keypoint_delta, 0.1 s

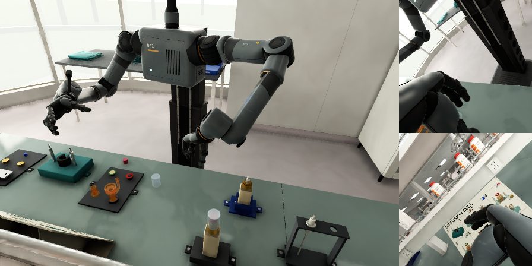R -420 363 680, 81 13 -58, -59 6 -81, 96, tips 17 -13 122, 29 106 124, 6 107 125, -18 107 121. L -1 521 671, -6 99 -8, 58 -3 -81, 49, tips 17 -14 124, 26 -79 125, 6 -80 125, -13 -41 66. Camera 669, 1 52 85, 100 -3 0

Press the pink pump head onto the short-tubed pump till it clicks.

R500501500 L456508528495500502492499488t500500500i500500500m500500500r500500499
